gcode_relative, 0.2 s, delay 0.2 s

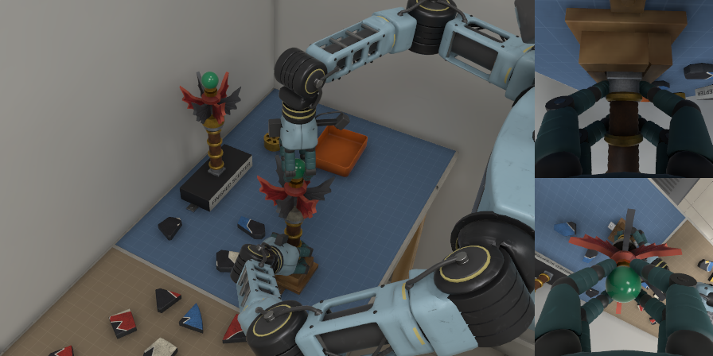R 460 -41 313, 0 0 -100, -59 81 0, 14, tips 19 -16 130, 19 14 130, -19 14 130, -19 -14 130. L 460 -51 68, 0 -80 -60, 100 0 0, 25, tips 18 21 131, 19 -20 131, -19 -7 126, -19 7 126. Base. Camera 76 737 1107, 36 -63 -68, -87 -50 0

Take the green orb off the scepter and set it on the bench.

T1 G91 G1 X0.0 Y0.0 Z0.0 A0.0 B0.0 C0.0 S0.0
T1 M100 (thumb) -0.2 -1.9 3.2
T1 M100 (index) 0.0 2.6 6.1
T1 M100 (middle) 0.0 3.0 6.5
T1 M100 (ring) 0.0 -2.2 5.7
T2 G91 G1 X0.0 Y0.0 Z0.0 A0.0 B0.0 C0.0 S9.0
T2 M100 (thumb) -0.1 -0.9 -0.5
T2 M100 (index) 0.0 0.5 -0.8
T2 M100 (middle) 0.0 -1.8 1.4
T2 M100 (ring) 0.0 1.2 1.4
